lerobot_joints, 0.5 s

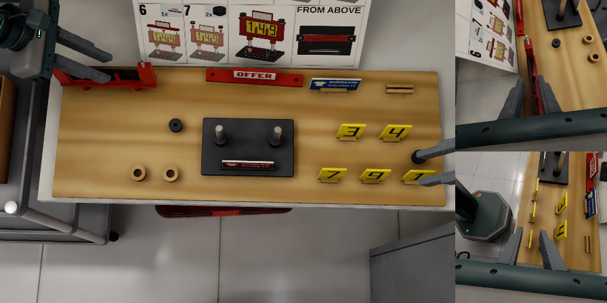R joints 76 69 -92 104 -66 61 -66, 524 -320 109, -4 56 -83, 100 0 -5, 36. L joints 60 41 -59 71 -82 79 -69, 702 244 88, 0 -57 -82, -100 0 0, 29. Torso joints 839. Base. Camera 314 -18 1040, 24 3 -97, 3 -100 -3
{"right_j1.pos": 76.0, "right_j2.pos": 69.3, "right_j3.pos": -92.3, "right_j4.pos": 104.0, "right_j5.pos": -65.8, "right_j6.pos": 60.9, "right_j7.pos": -65.8, "right_grip.pos": 28, "left_j1.pos": 60.4, "left_j2.pos": 40.7, "left_j3.pos": -58.5, "left_j4.pos": 70.8, "left_j5.pos": -82.0, "left_j6.pos": 79.1, "left_j7.pos": -69.2, "left_grip.pos": 23, "t1.pos": 839.4, "forward.pos": 0.0, "left.pos": 0.0, "turn_left.pos": 0.0}

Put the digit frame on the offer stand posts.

{"right_j1.pos": 76.0, "right_j2.pos": 69.3, "right_j3.pos": -92.3, "right_j4.pos": 104.0, "right_j5.pos": -65.8, "right_j6.pos": 60.9, "right_j7.pos": -65.8, "right_grip.pos": 28, "left_j1.pos": 59.7, "left_j2.pos": 40.3, "left_j3.pos": -58.7, "left_j4.pos": 69.7, "left_j5.pos": -82.3, "left_j6.pos": 78.5, "left_j7.pos": -70.3, "left_grip.pos": 0, "t1.pos": 839.4, "forward.pos": -0.1, "left.pos": 0.0, "turn_left.pos": 0.0}
